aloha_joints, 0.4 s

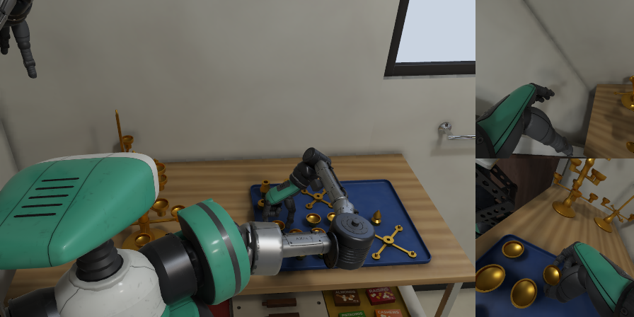R joints 125 116 -114 90 118 -93 -80, 267 -538 36, -18 10 -98, 51 86 0, 25, tips 15 19 125, 15 74 126, 7 43 74, -10 40 66, -22 39 59. L joints 156 -3 -80 41 83 -113 54, 478 -4 586, 11 3 -99, -95 -28 -12, 96, tips 15 12 123, 21 -106 124, 4 -106 125, -13 -107 122, -28 -104 102. Torso joints 188. Base. Camera -484 89 967, 68 -44 -58, -54 -84 1
[2.721, -0.049, -1.401, 0.716, 1.441, -1.971, 0.948, 1.00, 0.015, 0.012, 0.123, 0.021, -0.106, 0.124, 0.004, -0.106, 0.125, -0.013, -0.107, 0.122, -0.028, -0.104, 0.102, 2.179, 2.027, -1.997, 1.562, 2.056, -1.626, -1.388, 0.26, 0.015, 0.019, 0.125, 0.015, 0.074, 0.126, 0.007, 0.043, 0.074, -0.010, 0.040, 0.066, -0.022, 0.039, 0.059, 0.188, 0.000, 0.000, 0.000]

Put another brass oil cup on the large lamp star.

[2.721, -0.049, -1.401, 0.717, 1.441, -1.971, 0.948, 1.00, 0.015, 0.012, 0.123, 0.021, -0.106, 0.124, 0.004, -0.106, 0.125, -0.013, -0.107, 0.122, -0.028, -0.104, 0.102, 2.178, 2.029, -1.998, 1.564, 2.056, -1.625, -1.389, 0.08, 0.016, 0.039, 0.120, 0.017, 0.054, 0.120, 0.007, 0.043, 0.071, -0.010, 0.040, 0.062, -0.020, 0.039, 0.056, 0.188, 0.000, 0.000, 0.000]
